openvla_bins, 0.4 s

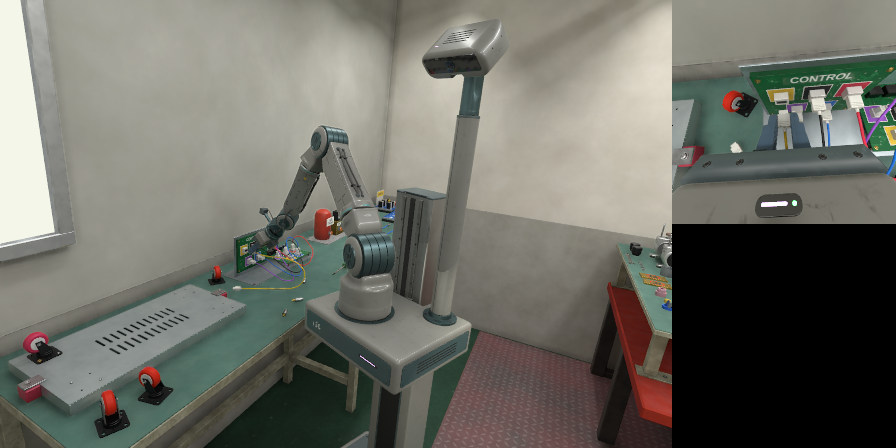R -322 101 1540, -66 55 52, 49 -22 84, 18. Base. Camera 658, 6 -96 -28

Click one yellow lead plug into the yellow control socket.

116 125 133 128 130 128 0 128 128 128
